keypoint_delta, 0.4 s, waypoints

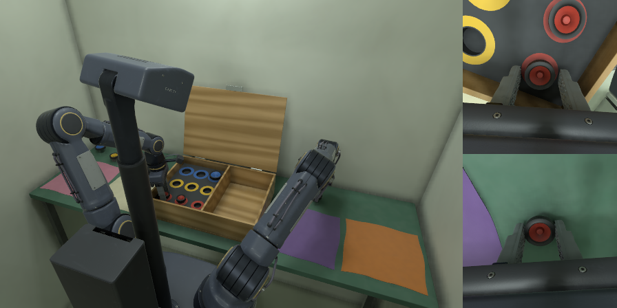R 356 816 959, 0 100 0, 49 0 87, 37. L -259 760 908, 9 100 -1, 1 -1 -100, 48. Base. Camera 846, 0 54 84, 100 0 0

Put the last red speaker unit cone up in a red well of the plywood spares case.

R500460499503500507497500497 L490440520500500500500500500 B500500500
